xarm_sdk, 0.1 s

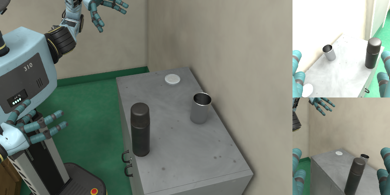R 349 -91 423, -1 100 -7, 98 3 18, 112, tips 19 -66 131, 19 66 131, -19 66 131, -19 -66 131. L 247 361 487, 87 -3 -50, -14 -97 -18, 112, tips 19 66 131, 19 -66 131, -19 -66 131, -19 66 131. Camera 819 -330 913, -38 62 -69, 85 52 0
right.set_servo_cartesian([349.2, -91.4, 423.3, 110.8, -78.7, 160.3])
right.set_gripper_position(850)
right.move_thumb(18.6, -65.8, 131.2)
right.move_index(18.6, 65.7, 131.2)
right.move_middle(-18.6, 65.7, 131.2)
right.move_ring(-18.6, -65.7, 131.2)
left.set_servo_cartesian([247.3, 361.3, 487.4, -159.8, -58.0, -25.4])
left.set_gripper_position(850)
left.move_thumb(18.6, 66.1, 131.0)
left.move_index(18.6, -66.2, 131.0)
left.move_middle(-18.6, -66.2, 131.0)
left.move_ring(-18.6, 66.2, 131.0)

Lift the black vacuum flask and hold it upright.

right.set_servo_cartesian([349.3, -91.4, 423.0, 110.8, -78.7, 160.3])
right.move_thumb(18.6, -64.8, 131.2)
left.set_servo_cartesian([247.4, 361.2, 487.1, -159.8, -58.0, -25.4])
